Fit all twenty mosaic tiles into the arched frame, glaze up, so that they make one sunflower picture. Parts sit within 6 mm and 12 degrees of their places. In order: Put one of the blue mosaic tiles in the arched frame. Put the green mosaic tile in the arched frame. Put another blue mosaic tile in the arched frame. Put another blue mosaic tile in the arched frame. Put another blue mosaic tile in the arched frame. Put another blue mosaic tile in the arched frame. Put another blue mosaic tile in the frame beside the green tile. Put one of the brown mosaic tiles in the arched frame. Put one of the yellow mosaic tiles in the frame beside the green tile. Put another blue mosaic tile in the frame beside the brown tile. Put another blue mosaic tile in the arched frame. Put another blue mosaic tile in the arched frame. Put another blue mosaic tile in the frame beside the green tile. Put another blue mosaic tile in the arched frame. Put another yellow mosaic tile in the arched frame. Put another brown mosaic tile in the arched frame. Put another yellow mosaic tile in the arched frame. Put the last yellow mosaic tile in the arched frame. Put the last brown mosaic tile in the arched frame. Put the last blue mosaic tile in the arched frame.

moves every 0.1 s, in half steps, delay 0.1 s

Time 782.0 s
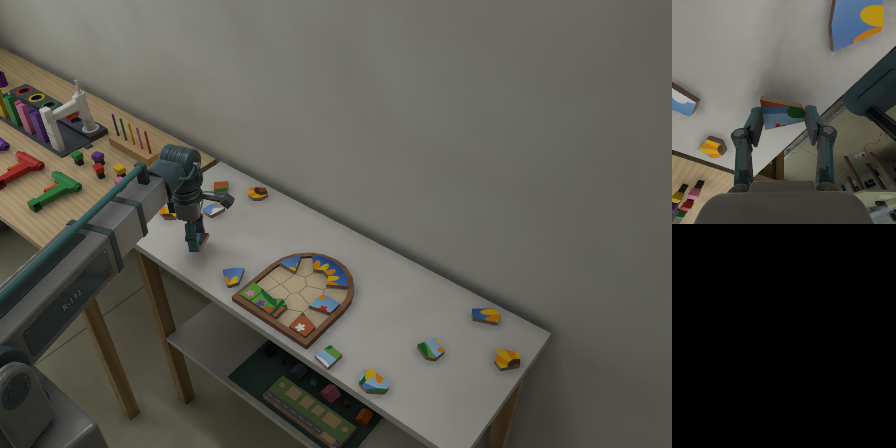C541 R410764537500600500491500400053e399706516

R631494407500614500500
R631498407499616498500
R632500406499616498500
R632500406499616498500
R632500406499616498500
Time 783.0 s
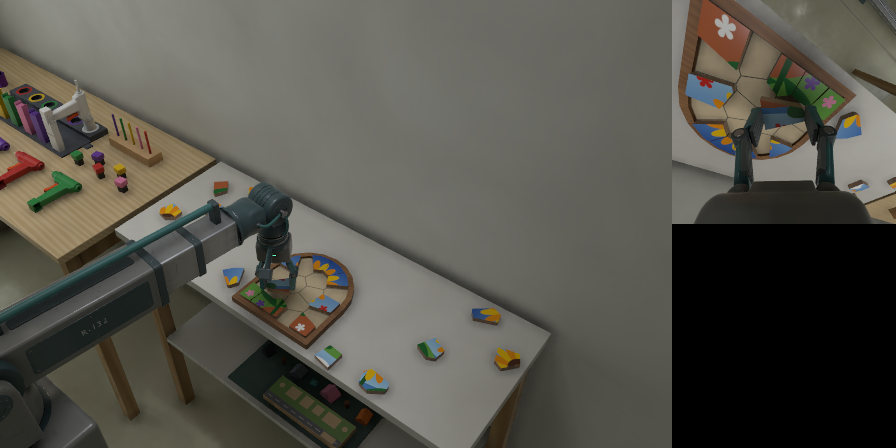C541 R462764499499600500401499514053e442706483

R598516431499586498500
R570516450499562498500
R548516467499542498500
R525512483499522498500
R511508491500510500500
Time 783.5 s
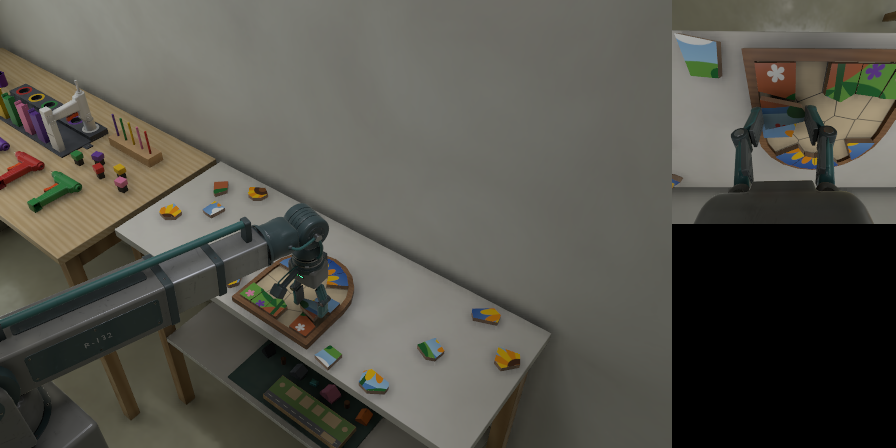C541 R479767487500600500420500560053e458708472

hold
hold
hold
R500502500
R500504500
R500510500
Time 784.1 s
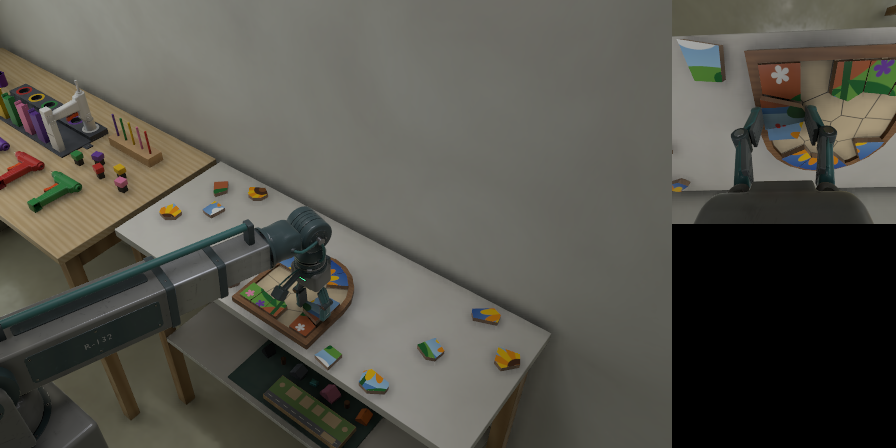C541 R480768486500600500422500562053e460709471

R500514500
R500518500
R500518500500502500500
hold
R500508500500500500510
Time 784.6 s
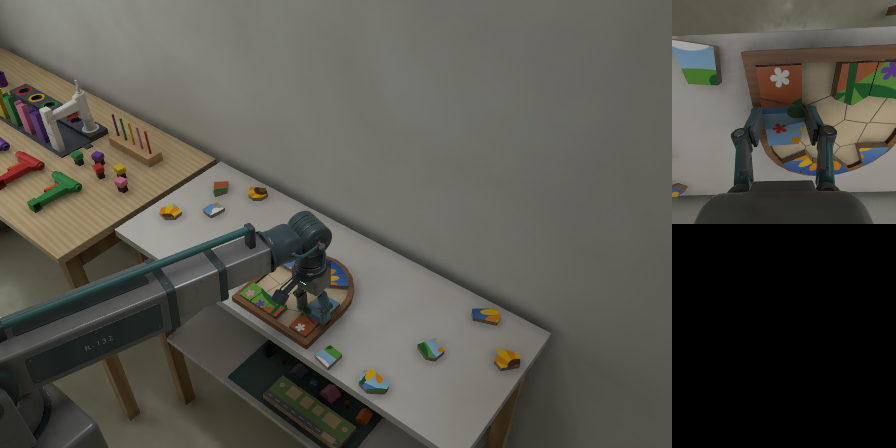C541 R480771486500600500422500563053e460711471

R500502500500500500505
hold
hold
hold
hold
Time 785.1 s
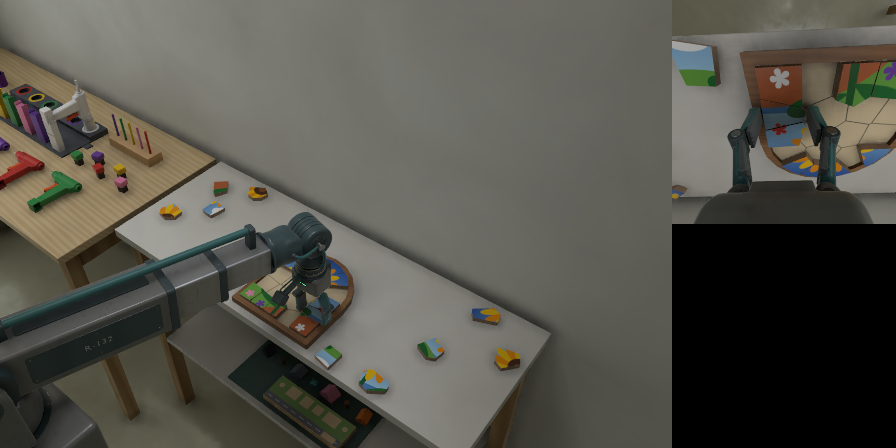C541 R480771486500600500422500563059e460712471

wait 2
R500490500
R502478499500502500503
R509466488500508500500
R521462473500518500505
R541466447500534500500
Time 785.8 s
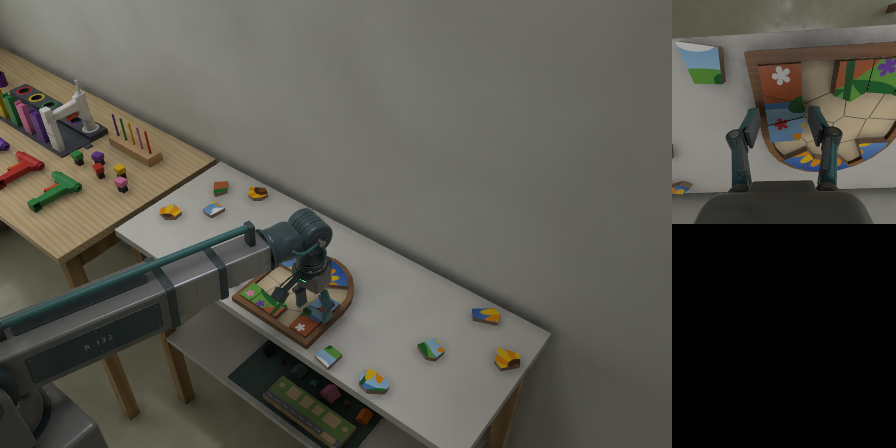C541 R480768485500600500424500565063e460710471

R559472424500550500500
R578482401500568500500
R589490385500580500500
R597498374498588501500
R598502373498588501500
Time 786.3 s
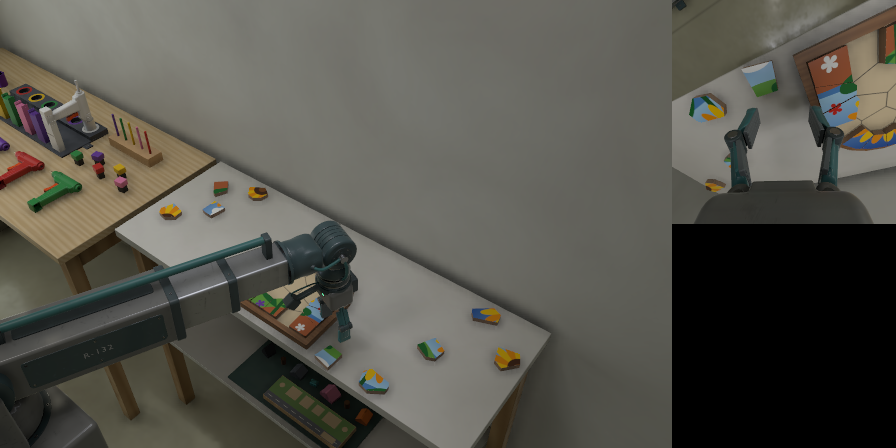C541 R494763467500600501456499590064e470705458

R588508383497578499500
R575514403499564498500
R555522429499546498500
R536526452499532498500
R519520474
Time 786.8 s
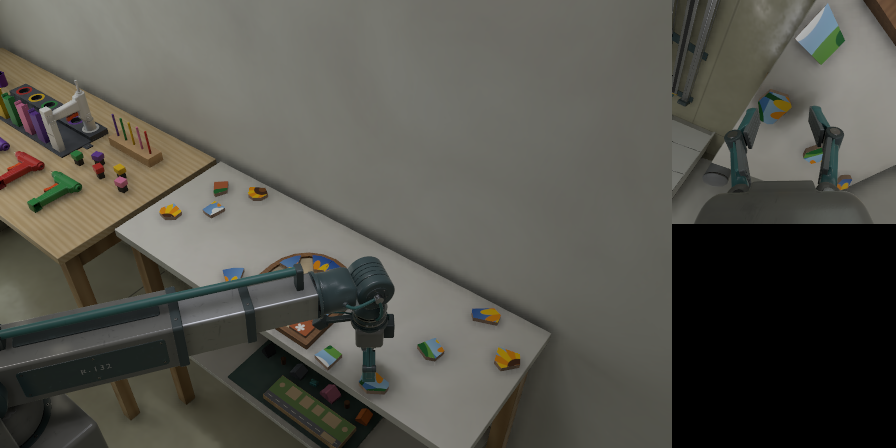C541 R509765446500600500503500600064e485707439

R509512488
R502504496500502500500
hold
hold
R500514500
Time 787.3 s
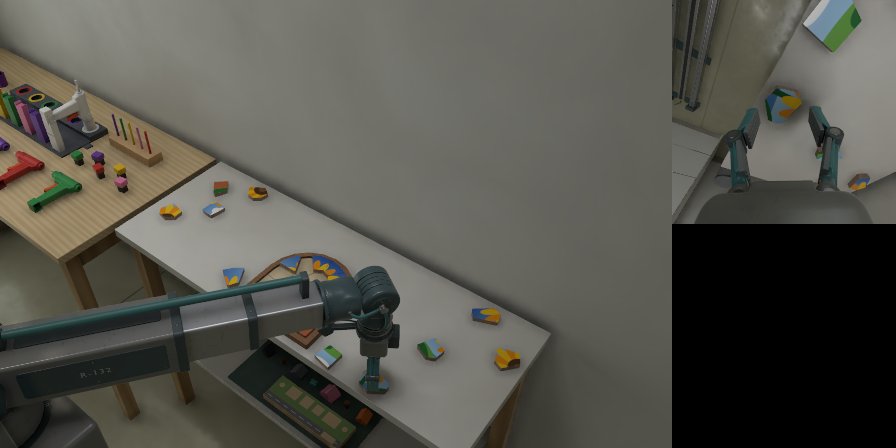C541 R511768444500600500508500600064e487709437

R500528500
R500536500
R500532500
R500522500
hold
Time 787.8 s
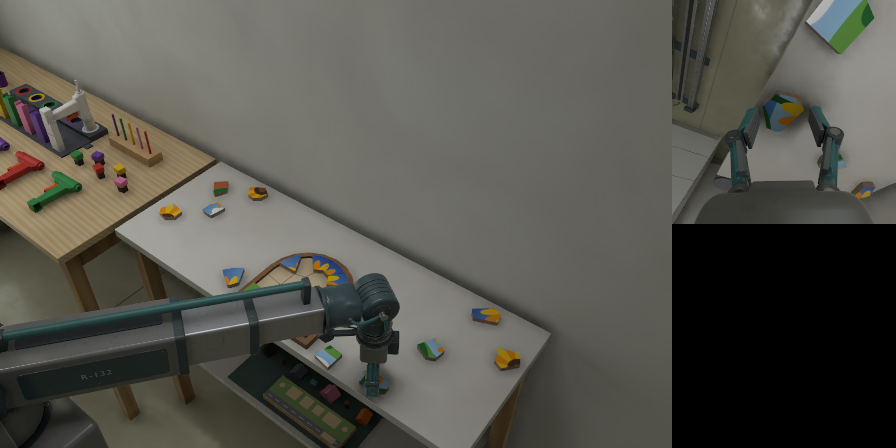C541 R511773444500600500508500600064e487713437

hold
hold
R500500500500500500484
hold
hold
hold
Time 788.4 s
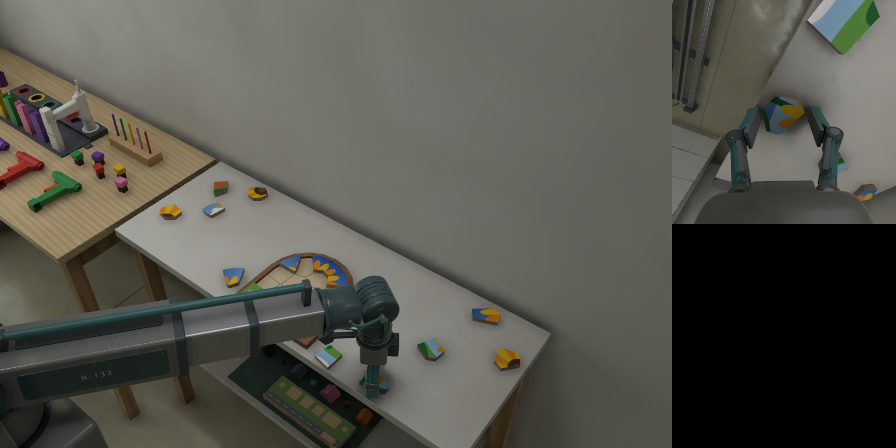C541 R511774444500600500508500600060e487714437

hold
hold
R500498500
R500492500
R500482500
R500466500
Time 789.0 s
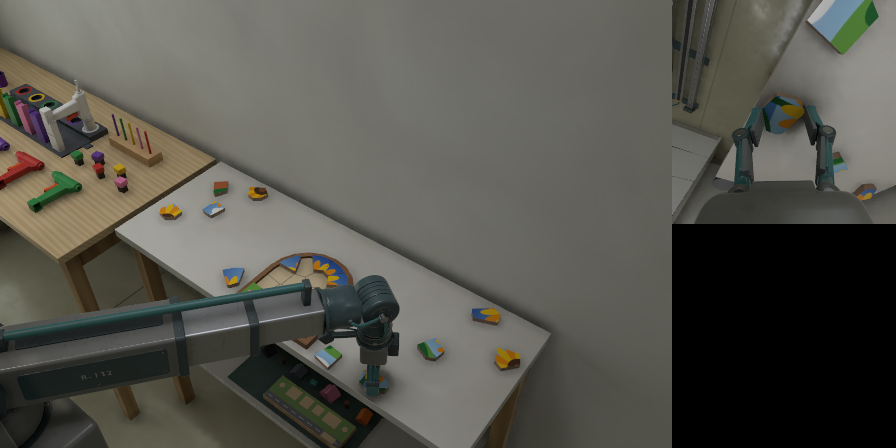C541 R511773444500600500508500600052e487714437

R500458500
R500464500
hold
hold
hold
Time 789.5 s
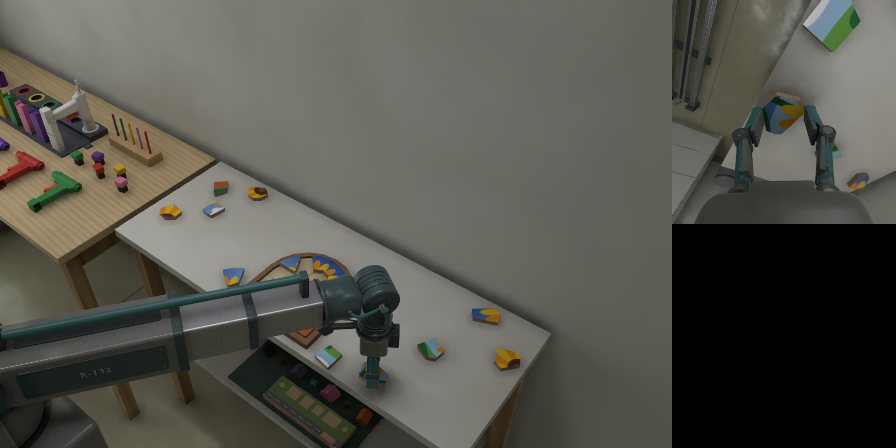C541 R511767444500600500508500600052e487709437

hold
R489492513
R478484530500502500500
R456480555500504500500
R437480578500506500500
R417486602500508500500
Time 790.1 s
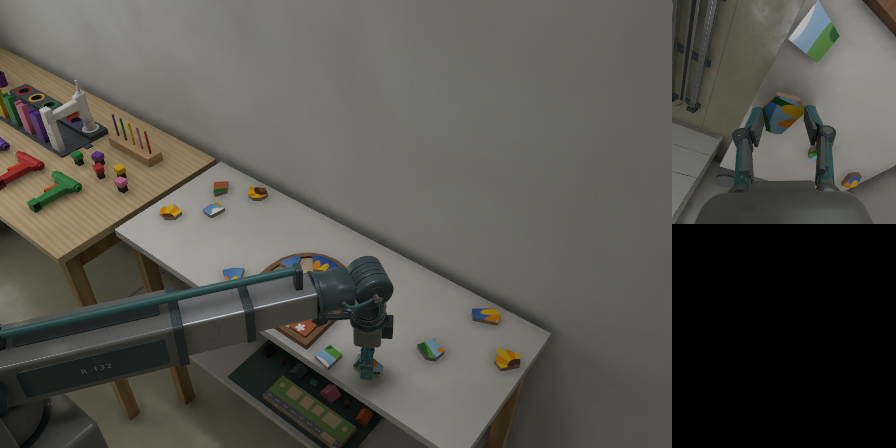C541 R507765449500600500509500600052e484707440

R404492619500510500500
R397496628500514500500
R394498630501514502500
R392500631501514502500
R394502630501512502500
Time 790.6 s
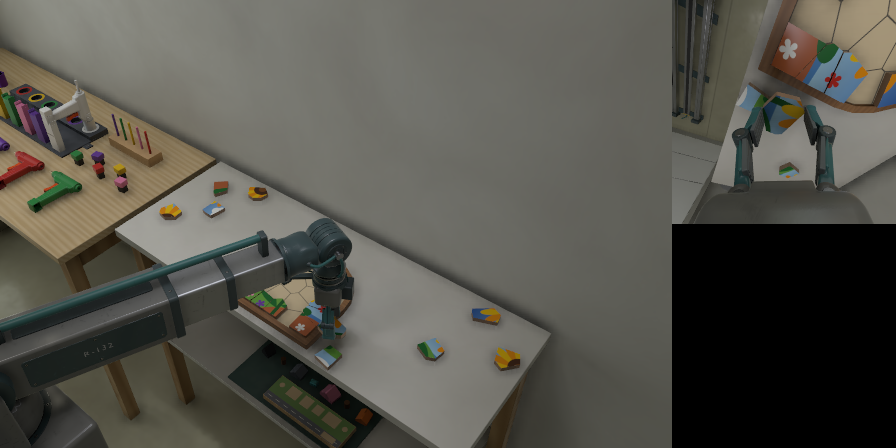C541 R488763474500600499517501598052e468705459

R404508616501510502500
R419514598502508499500
R441520573503506501500
R462522549
R479516527501502502500
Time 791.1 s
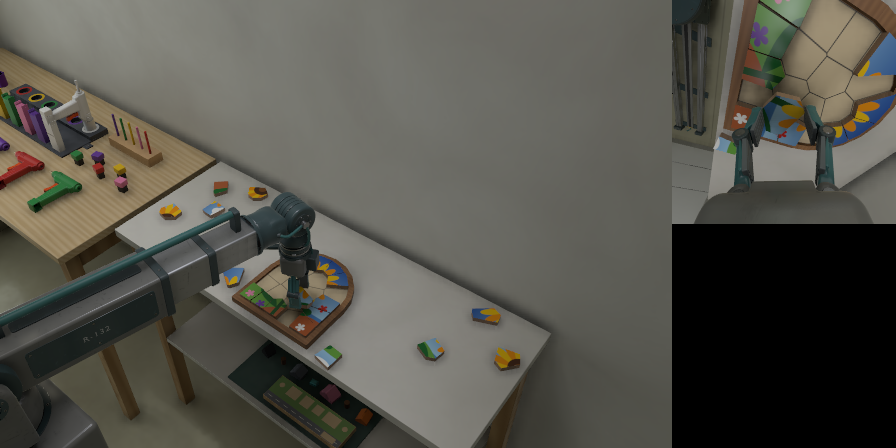C541 R471766495500600500524500597052e452707478

hold
hold
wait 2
R502504499
R502506499
R502512499
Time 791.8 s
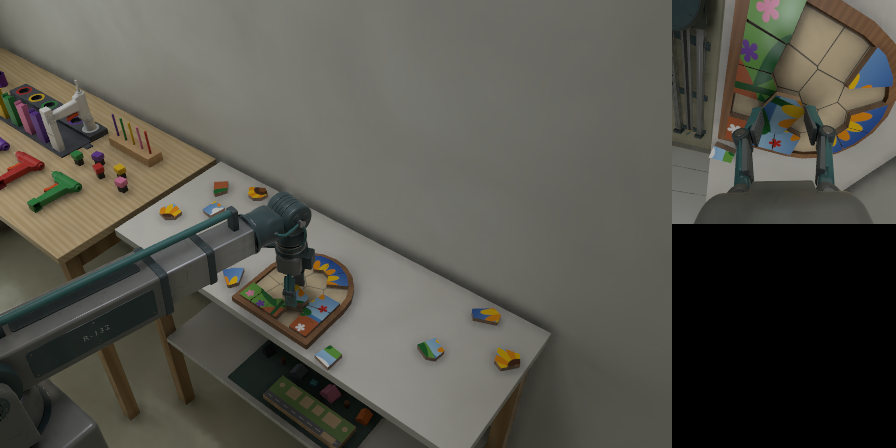C541 R469767498500600500524500597052e451709481

R500514500
R500518500
R500518500
hold
R500508500500500500510
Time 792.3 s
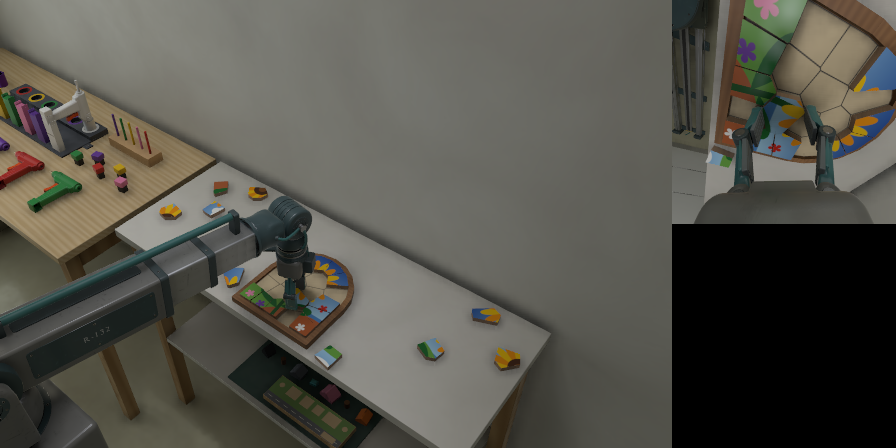C541 R469770497500600500524500597052e451711481

R500502500500500500505
hold
hold
hold
hold
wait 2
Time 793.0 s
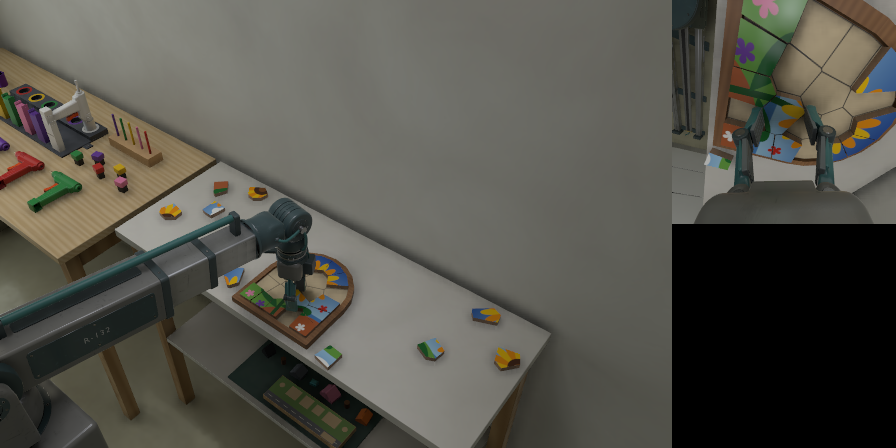C541 R469771497500600500524500597053e451712481

hold
hold
R500488500
R498478501500500500504
R488466507500496500500
R473464514500492500508
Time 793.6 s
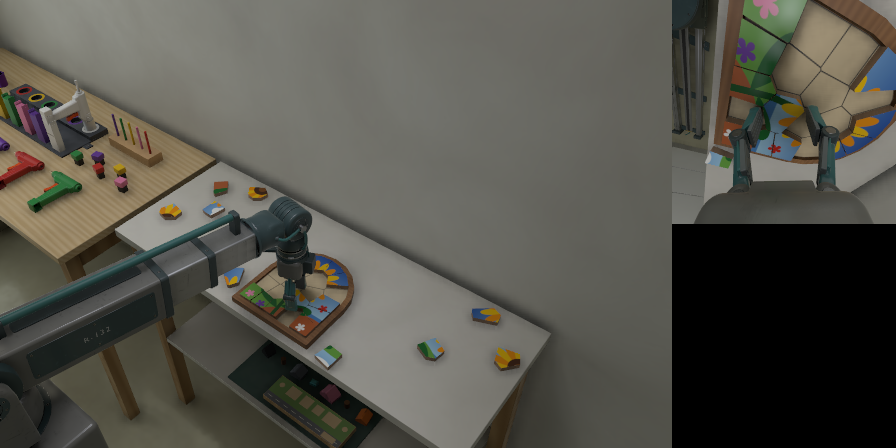C541 R469770498500600500524500597057e451711481

R449466524500482500500
R425472534500474500500
R401482546500464500500
R383490554500458500500
R372498559500454500500
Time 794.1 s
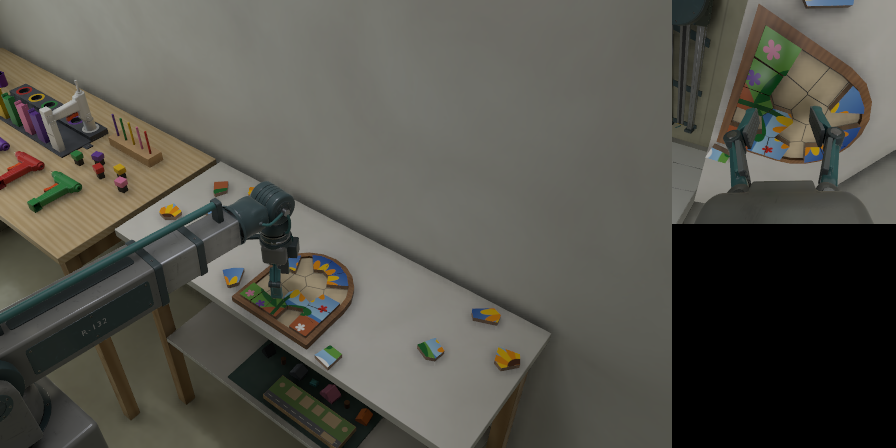C541 R459763503500600500511500599065e441705485

R370500560500454500500
R385506553500458500500
R403514545501466502500
R431524533501476502500
R454528521501484502500
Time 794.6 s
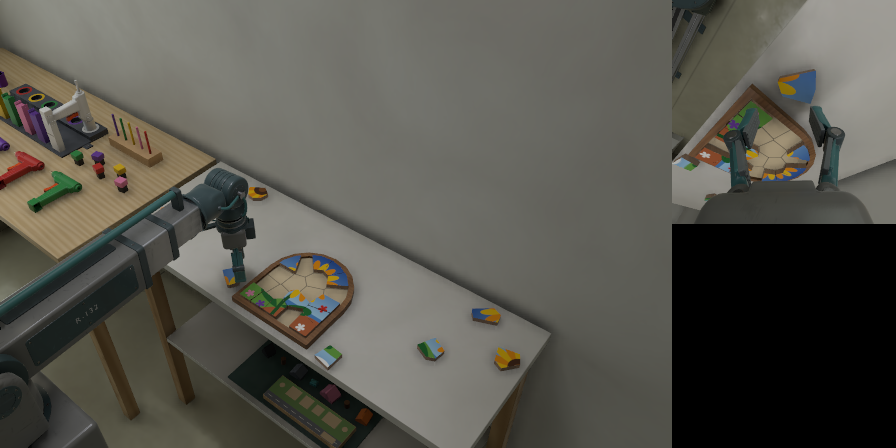C541 R435764515501600500481501598065e421706494

R475522513
hold
R497504502
hold
hold
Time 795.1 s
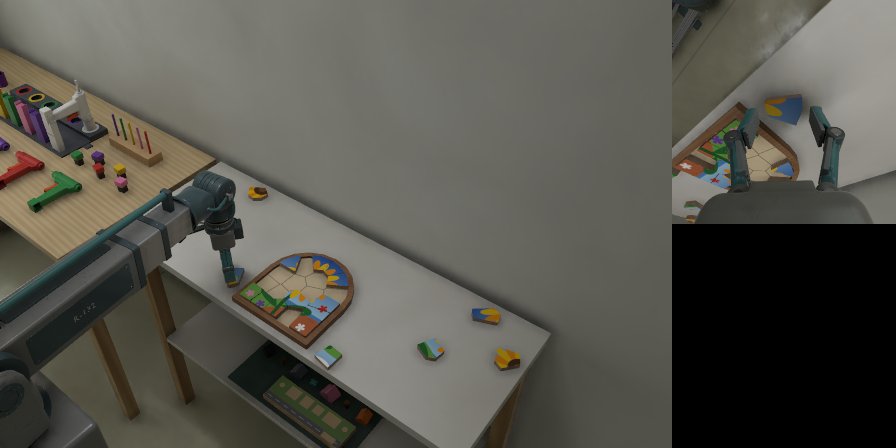C541 R429768518500600500474500597065e416709496

hold
R500514500
R500528500
R502536499
R502532499
R502522499
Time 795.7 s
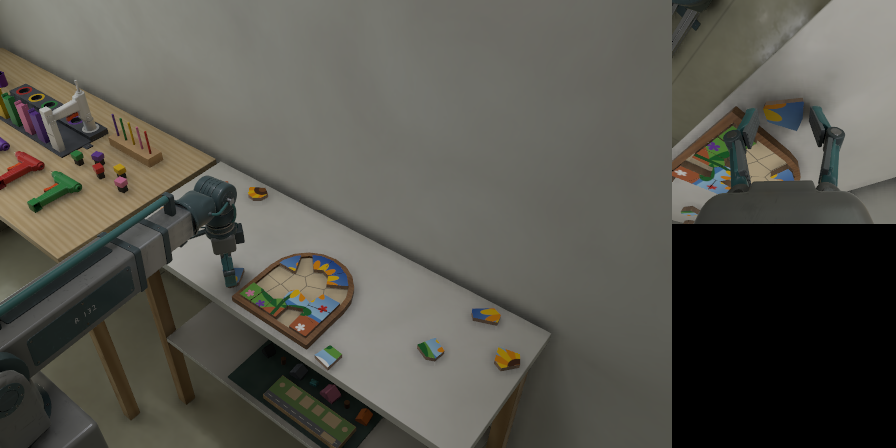C541 R429772518500600500474500597065e416712496

R500512500
hold
hold
R500500500500500500484
hold
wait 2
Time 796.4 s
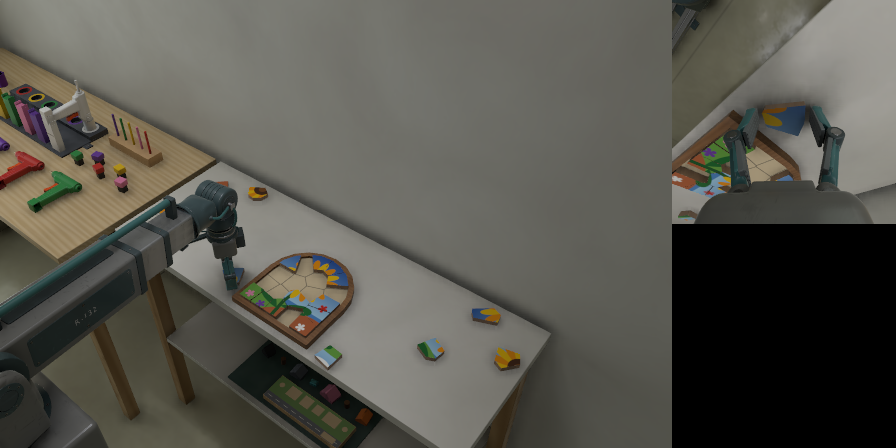C541 R429774517500600500474500597065e416714496

hold
hold
R500496500
R500488500
R500474500
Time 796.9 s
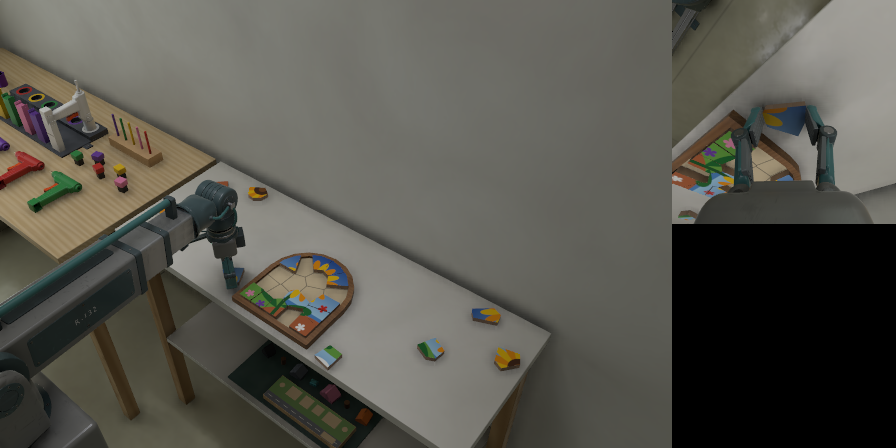C541 R429774517500600500474500597054e416714496

R499460498
R499460498
R500472500
hold
hold
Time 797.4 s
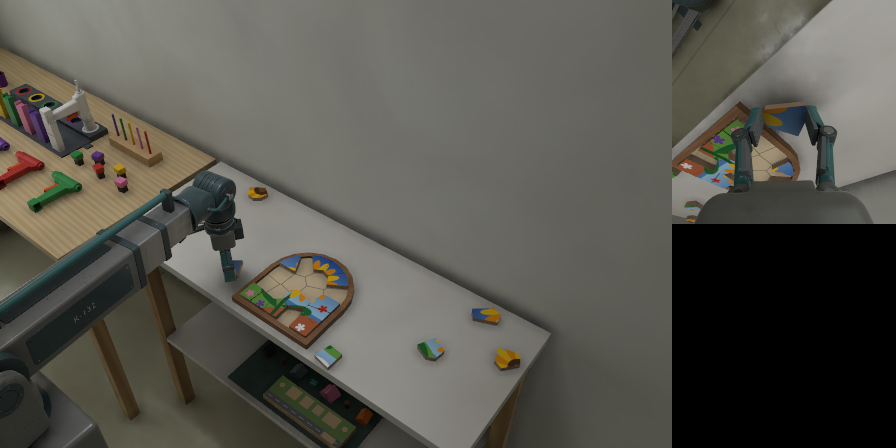C541 R429767517500600500474500597054e416709496

R500500500
hold
R502500499
R512494497500512500500
R527486495500526500500
R550482491500550500500
R572482487500570500500
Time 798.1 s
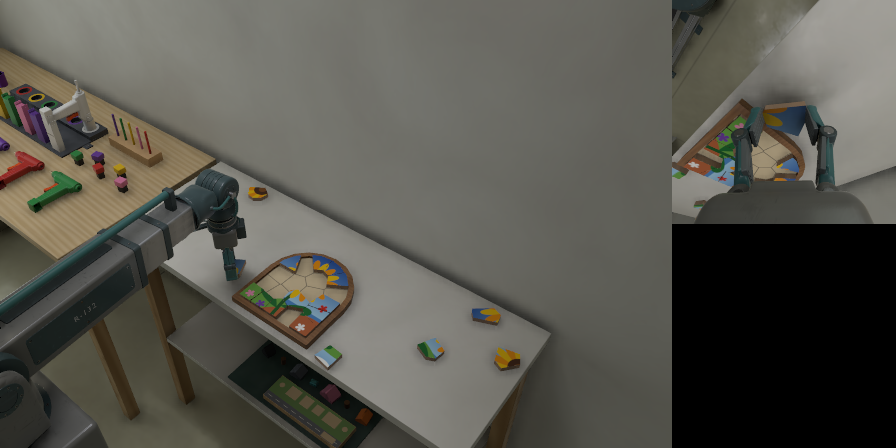C541 R431766517500600500482500598054e417708496

R598486480500592500500
R618490478500608500500
R630494475499618498500
R633496473499622498500
R635498472499622498500
